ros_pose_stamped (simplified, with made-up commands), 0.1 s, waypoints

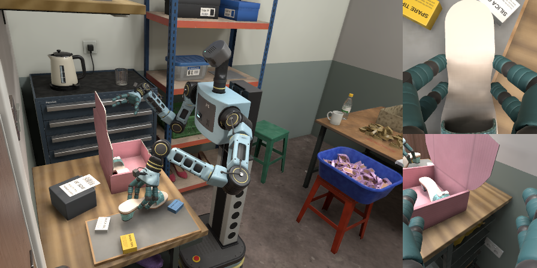R 455 -276 213, 66 74 -15, 75 -64 16, 112, tips 19 -66 131, 19 66 131, -19 66 131, -19 -66 131. L 548 341 82, 46 21 -86, 40 -92 0, 44, tips 18 30 131, 19 -30 131, -19 -32 131, -19 32 131. Base. Camera 768 1182 823, -43 -78 -45, -90 43 9
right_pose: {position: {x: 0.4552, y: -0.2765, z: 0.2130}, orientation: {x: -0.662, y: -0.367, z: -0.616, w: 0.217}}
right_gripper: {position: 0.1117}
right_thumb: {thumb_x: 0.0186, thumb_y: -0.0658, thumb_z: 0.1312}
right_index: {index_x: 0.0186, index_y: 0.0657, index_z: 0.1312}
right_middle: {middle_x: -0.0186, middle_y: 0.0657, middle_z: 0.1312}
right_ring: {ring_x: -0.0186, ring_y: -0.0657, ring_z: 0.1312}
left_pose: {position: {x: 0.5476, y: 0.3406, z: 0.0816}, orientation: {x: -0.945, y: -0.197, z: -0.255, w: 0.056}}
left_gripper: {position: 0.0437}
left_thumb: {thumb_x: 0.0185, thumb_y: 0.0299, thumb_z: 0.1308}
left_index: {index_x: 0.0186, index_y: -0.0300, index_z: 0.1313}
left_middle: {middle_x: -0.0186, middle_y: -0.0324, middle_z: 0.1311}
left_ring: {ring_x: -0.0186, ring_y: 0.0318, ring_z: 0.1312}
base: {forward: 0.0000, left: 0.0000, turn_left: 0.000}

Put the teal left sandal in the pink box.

right_pose: {position: {x: 0.4550, y: -0.2777, z: 0.2128}, orientation: {x: -0.662, y: -0.367, z: -0.617, w: 0.217}}
left_pose: {position: {x: 0.5347, y: 0.3091, z: 0.1069}, orientation: {x: -0.958, y: -0.118, z: -0.259, w: 0.033}}
left_gripper: {position: 0.0298}
left_thumb: {thumb_x: 0.0186, thumb_y: 0.0150, thumb_z: 0.1272}
left_index: {index_x: 0.0186, index_y: -0.0063, index_z: 0.1239}
left_middle: {middle_x: -0.0186, middle_y: -0.0079, middle_z: 0.1245}
left_ring: {ring_x: -0.0186, ring_y: 0.0071, ring_z: 0.1246}
base: {forward: 0.0001, left: -0.0004, turn_left: 0.000}
